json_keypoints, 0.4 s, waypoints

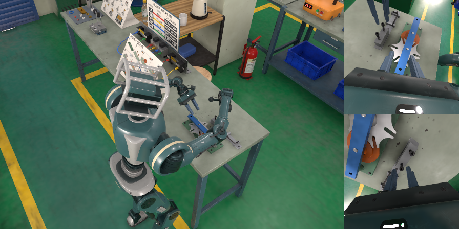R 583 -7 95, -1 0 -100, 71 71 0, 25. L 470 117 124, 14 -72 -68, -98 -17 -2, 41. Base. Camera -381 -817 1467, 40 54 -74, 82 -58 1
{"right": {"points": [584.5, -7.2, 214.7, 567.5, -23.1, 94.8, 599.5, 9.1, 94.6]}, "left": {"points": [452.9, 203.7, 205.2, 439.2, 111.8, 123.3, 499.8, 122.5, 124.4]}, "base": [0.0, 0.0, 0.000]}

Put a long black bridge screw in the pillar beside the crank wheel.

{"right": {"points": [584.4, -7.5, 196.3, 567.5, -23.3, 76.4, 599.6, 8.9, 76.2]}, "left": {"points": [453.1, 204.0, 205.1, 439.4, 112.1, 123.2, 500.0, 122.7, 124.2]}, "base": [0.0, -0.3, 0.000]}
